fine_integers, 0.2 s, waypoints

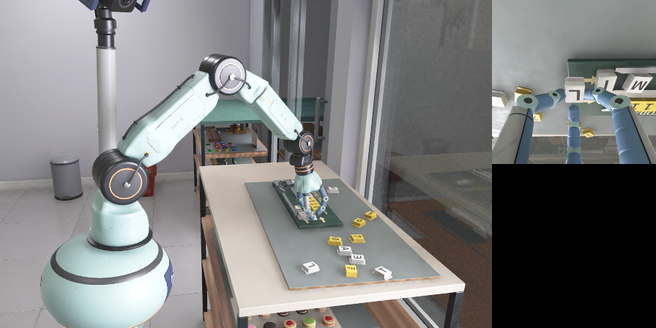R 582 169 64, 24 -1 -97, 52 84 12, 25, tips 0 -22 146, 20 13 147, -14 8 144. Base. Camera 102 -1073 658, 19 93 -31, 98 -20 1
58243,16870,6392,8158,27867,800,2496,0,-2187,14647,2002,1284,14684,-1372,780,14397,0,0,0

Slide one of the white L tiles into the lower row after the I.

58244,16875,5792,7916,27941,831,984,0,-1640,14432,1536,524,14384,-1375,830,14356,1,19,0
